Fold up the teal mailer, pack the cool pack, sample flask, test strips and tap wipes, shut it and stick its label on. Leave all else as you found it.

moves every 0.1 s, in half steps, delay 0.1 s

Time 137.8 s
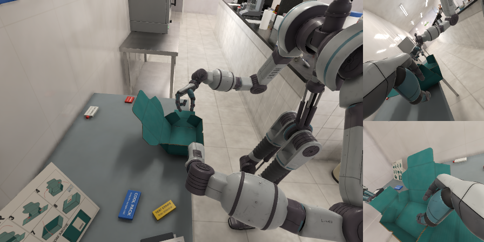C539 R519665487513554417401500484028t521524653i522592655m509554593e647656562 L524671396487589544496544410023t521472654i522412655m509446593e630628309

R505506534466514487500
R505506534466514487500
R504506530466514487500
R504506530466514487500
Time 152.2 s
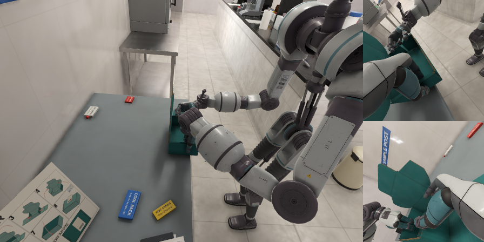C539 R519675483496494400400503504044t523514654i521602654m509554591e660667530 L522685428493598483495483402000t523457652i525433651m509443580e595633329

L500496492540498497500t503467486
L502496490540500497500
L502496490540500497500
L500496492540498495500
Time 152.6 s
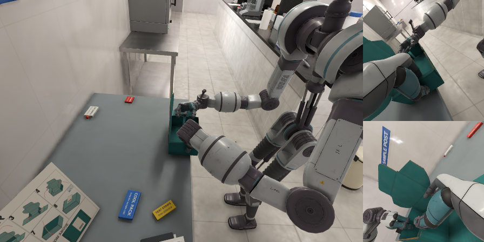C539 R519675483496494400400503504044t524514654i521602654m509554591e660667531 L522684427495600508495508400000t523457653i525434651m509442578e604633324

R500504500 L500496492540498495500
L500498492538500497500
L500500496526500498500
hold
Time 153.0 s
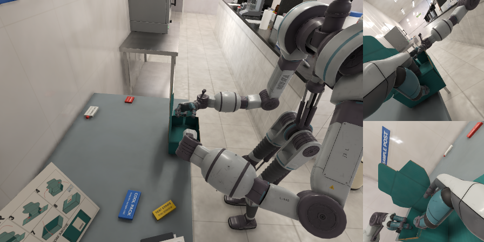C539 R519675483496494400400503504044t524514654i521602654m509554591e660667531 L522683426496594533495533406000t523458653i525433652m509442579e612636323

hold
L502502502
hold
Lt503470487i503519491m500501499
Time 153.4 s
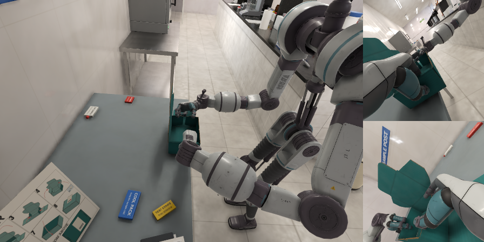C539 R519675483496494400400503504044t524514654i521602654m509554591e660667531 L522682426496593537495537407000t523457653i525432652m509443579e613637323

L500504500t502476491i502513494
L500508500t502480493i502509496
L500512500t502483494i501507497
L502512502t502485495i501505497
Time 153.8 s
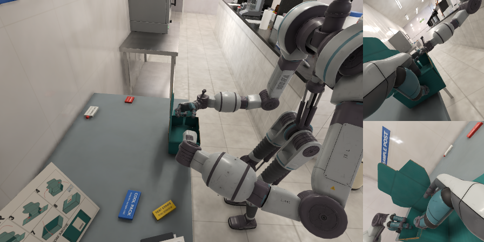C539 R519675483496494400400503504044t524514654i521602654m509554591e660667530 L522683426496593537495537407000t523457652i525431653m509443579e613637323

L500512502t501487496i500504498
L500512500500500498500t502488497
L500512502494500498500t501489497i500503499
L500512502486500498500t501490497
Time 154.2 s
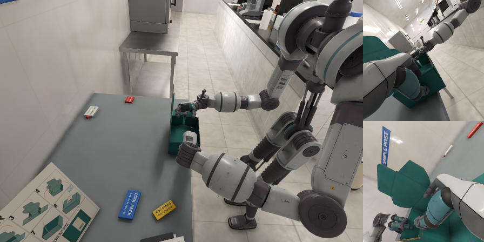C539 R519675483496494400400503504044t522514654i521602654m509554591e660667530 L522684426496593537495537407000t523457652i525430653m509443579e614638324

L500512504484500498500i500503499
L500512504484500498500t502489497i501505499
L500512504484500498500m500501501
L500514504484500500500t501491498
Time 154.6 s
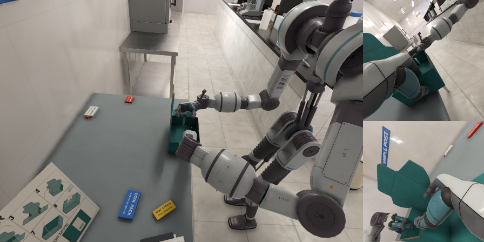C539 R519675483496494400400503504044t522514654i522602654m509554591e660667530 L522685426495596528495528404000t523456652i524429653m509443577e611636323

L500514504484500500500t501491497
L502514506484500498500i500506498
Lt501491498e486494502
hold
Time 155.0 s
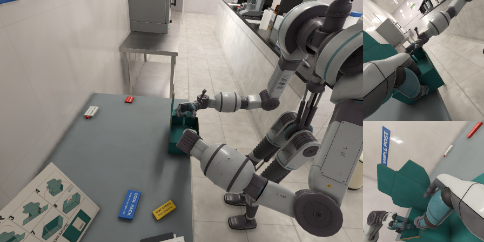C539 R520675483496494400400503504044t522514654i522602654m509554591e660667530 L522685427494598518495518402000t523455652i524429653m509444576e608635323

hold
L500516500498500498500
hold
hold
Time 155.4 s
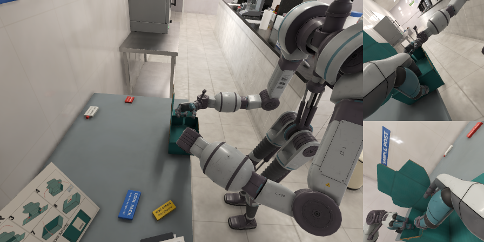C539 R520675483496494400400503504044t522514654i522602654m509554591e660667530 L522685427495598517496516401000t523455653i524429653m509444576e607634323

Re502494528
Re501486554
Re499482566
Re497480562 Lt500491497
